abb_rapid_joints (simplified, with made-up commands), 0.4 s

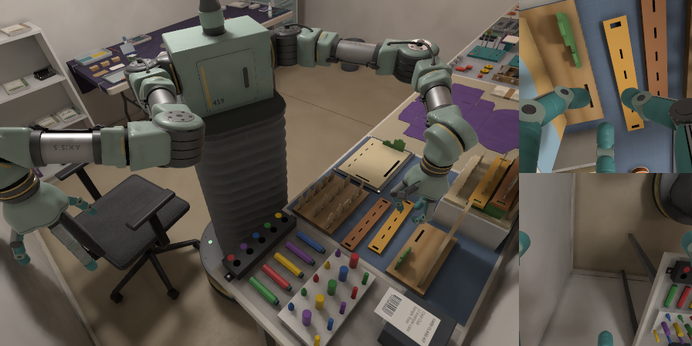R joints 94 -8 71 99 30 139 -55, 429 -455 309, 0 0 -100, 0 100 0, 142, tips 0 -82 147, 71 41 147, -71 41 147. L joints 91 43 -99 77 -115 100 -136, 569 307 147, -5 -4 -100, -75 -66 6, 35, tips 0 26 147, 22 -13 147, -22 -13 147. Torso joints 397. Base. Camera 899 -198 781, -69 22 -68, 38 92 -9
T_ROB_R: MoveAbsJ [94.0,-8.4,71.4,99.0,30.0,138.6,-55.3], v10, fine, tool0;
T_ROB_R: g_MoveTo 142.1;
T_ROB_R: Set_thumb [0.0,-81.8,146.7];
T_ROB_R: Set_index [70.7,40.8,146.7];
T_ROB_R: Set_middle [-70.7,40.8,146.7];
T_ROB_L: MoveAbsJ [91.3,42.7,-99.3,76.6,-114.7,99.8,-136.4], v10, fine, tool0;
T_ROB_L: g_MoveTo 34.5;
T_ROB_L: Set_thumb [0.0,25.5,146.8];
T_ROB_L: Set_index [21.6,-12.6,146.8];
T_ROB_L: Set_middle [-21.8,-12.8,146.9];
Set_torso [397.5];
Set_base [0.0,0.0,0.0];

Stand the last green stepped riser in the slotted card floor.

T_ROB_R: MoveAbsJ [94.1,-8.4,71.5,99.2,30.0,138.6,-55.4], v10, fine, tool0;
T_ROB_L: MoveAbsJ [87.5,26.4,-100.9,53.2,-111.6,96.7,-157.9], v300, fine, tool0;
T_ROB_L: g_MoveTo 34.4;
T_ROB_L: Set_thumb [0.0,25.3,146.8];
T_ROB_L: Set_index [21.5,-12.6,146.8];
T_ROB_L: Set_middle [-22.0,-12.7,147.0];
Set_base [-0.1,0.0,0.0];
